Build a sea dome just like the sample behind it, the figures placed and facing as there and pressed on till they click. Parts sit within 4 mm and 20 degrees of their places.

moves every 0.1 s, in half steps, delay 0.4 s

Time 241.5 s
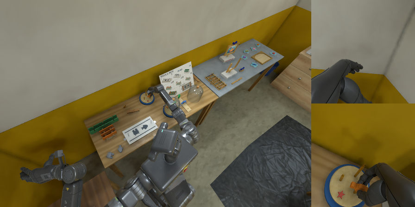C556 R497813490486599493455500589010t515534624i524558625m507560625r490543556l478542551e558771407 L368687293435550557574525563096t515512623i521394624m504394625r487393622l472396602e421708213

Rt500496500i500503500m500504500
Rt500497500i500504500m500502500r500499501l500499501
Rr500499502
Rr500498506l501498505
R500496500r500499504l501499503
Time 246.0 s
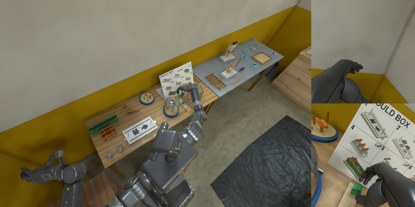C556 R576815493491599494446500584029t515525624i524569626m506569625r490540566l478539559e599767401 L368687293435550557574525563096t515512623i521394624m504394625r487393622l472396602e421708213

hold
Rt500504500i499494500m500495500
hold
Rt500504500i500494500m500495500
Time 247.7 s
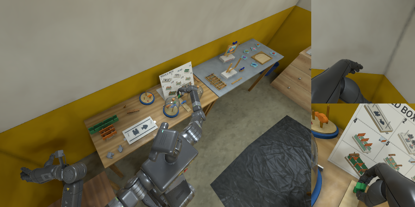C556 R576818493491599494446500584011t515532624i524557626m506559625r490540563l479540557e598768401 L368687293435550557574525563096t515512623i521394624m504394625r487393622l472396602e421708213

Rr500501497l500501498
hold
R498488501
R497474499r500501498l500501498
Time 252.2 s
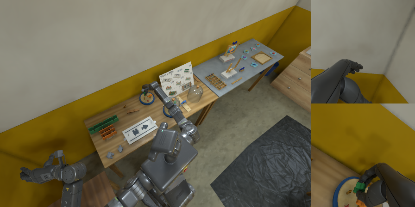C556 R483801487491599494446500584011t515532624i524557626m506558625r490543556l478542551e550765410 L368687293435550557574525563096t515512623i521394624m504394625r487393622l472396602e421708213

hold
hold
R502500499
R502504499
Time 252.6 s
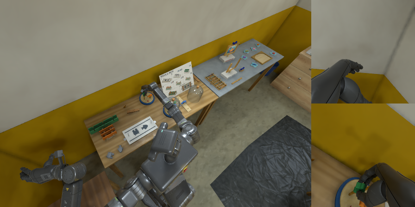C556 R482802486491599494446500584011t515532624i524557626m506558625r490543556l478542551e549766410 L368687293435550557574525563096t515512623i521394624m504394625r487393622l472396602e421708213

R502508499
R502510499
R503512501
R503510501
R502506499
hold
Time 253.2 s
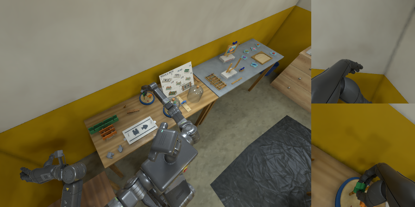C556 R482803486491599494446500584011t515532624i524557626m506558625r490543556l478542551e549766409 L368687293435550557574525563096t515512623i521394624m504394625r487393622l472396602e421708213

hold
hold
R503504501t502522492i497488495m500491496
R503510501t503526490i497486494m500489495
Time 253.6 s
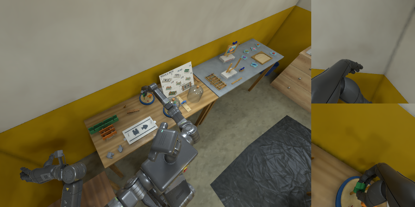C556 R482805486491599494446500584011t515532624i524557626m506558625r490543556l478542551e549767409 L368687293435550557574525563096t515512623i521394624m504394625r487393622l472396602e421708213

R502514499
R502518499
R502518499499500498500
R503514498
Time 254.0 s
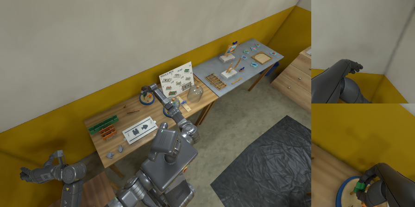C556 R482806486491599495446500584010t515532624i523557625m507558625r490543556l478542551e549767409 L368687293435550557574525563096t515512623i521394624m504394625r487393622l472396602e421708213

R503506498
R502498499
R501494497
R501492497
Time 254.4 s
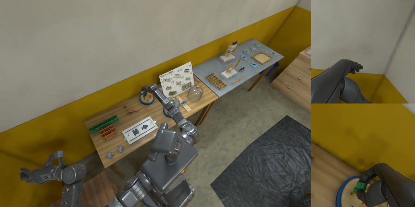C556 R482806486491599495446499584010t515533624i524557625m507558625r490543556l478542551e548767409 L368687293435550557574525563096t515512623i521394624m504394625r487393622l472396602e421708213

hold
R502492499
hold
hold
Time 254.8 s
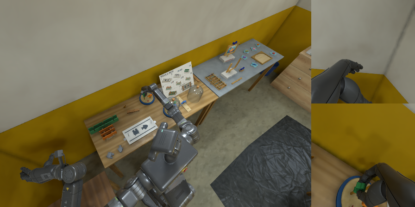C556 R482806486492599494446501584010t515533624i524557625m507558625r490543556l478542551e549767409 L368687293435550557574525563096t515512623i521394624m504394625r487393622l472396602e421708213

R503496501
R502498499t503519493i498489496m499491496
R502498499t501507498i499496499m499497499
Rt500499500i500501500m500501500
Rt500499500
Rt500498500i500501500m500501500
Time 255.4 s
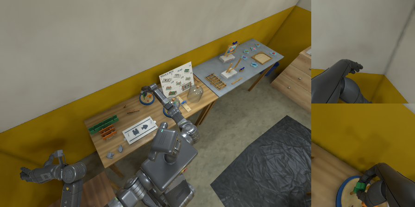C556 R482806486492599494446500584010t515532624i524557626m507558625r490543556l478542551e549767409 L368687293435550557574525563096t515512623i521394624m504394625r487393622l472396602e421708213

Rt500498500i500502500m500502500
Rt500496500i500506499m500505499r500499501l500499501
Rt500497500r500499502l500500503
Rt501500500m499503500r500498506l500499504
Rt500501500r500499504l501497504
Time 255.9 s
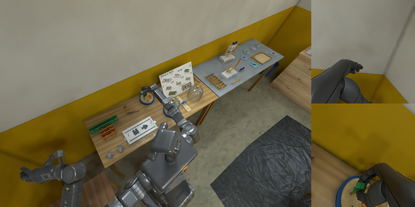C556 R482806486492599494446500584015t515530624i524559626m507561626r490543556l478542551e549767409 L368687293435550557574525563096t515512623i521394624m504394625r487393622l472396602e421708213

R503498501l501498505
R503490501r500498503
R504478500t500497501i500504501m500503500r500498503
R512460500t500496501m500504500r500499503l501500502
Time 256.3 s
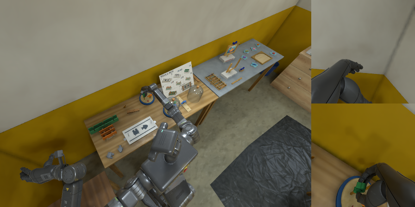C556 R482806486492599494446500584022t515528624i524565625m507565625r490541560l478541554e549767409 L368687293435550557574525563096t515512623i521394624m504394625r487393622l472396602e421708213

R524450502t500497500
R550446505502500499500r500501501
R573452505501500497500r500501501
R592460505502500496500r500501501
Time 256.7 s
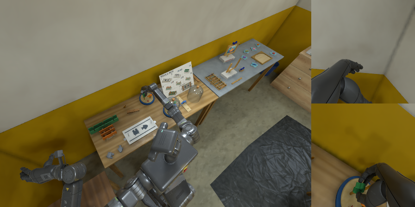C556 R482803486492599494445500584025t515527625i524567626m506567625r490539564l478539559e550766410 L368687293435550557574525563096t515512623i521394624m504394625r487393622l472396602e421708213

R600466507502500496500
R605474507
R604478505501500497500
R605484504502498496500
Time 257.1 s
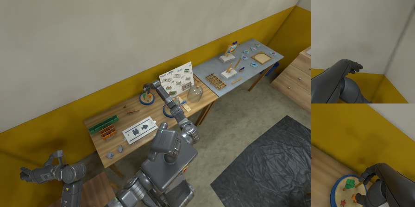C556 R493793487493600495446500584029t515525624i524569626m506569625r490540565l479539560e560766411 L368687293435550557574525563096t515512623i521394624m504394625r487393622l472396602e421708213

R605488504502500496500
R604496502501500497500
R603502500500500496500
R602510499501500495500
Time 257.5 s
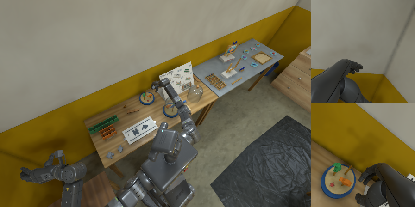C556 R514788488495600497446500584029t515525624i524569626m506569625r490540566l479539560e575766410 L368687293435550557574525563096t515512623i521394624m504394625r487393622l472396602e421708213

R601514497502500496500
R600520495502500496500
R598524492
R593532488502500496500e552506462
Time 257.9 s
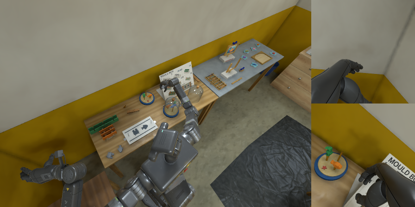C556 R535788489498600498445500584029t515525624i524569626m506569625r490540566l479539560e590765407 L368687293435550557574525563096t515512623i521394624m504394625r487393622l472396602e421708213

R592538486502500496500e546510460
R587544482501500495500
R584550480501500495500
R576554475
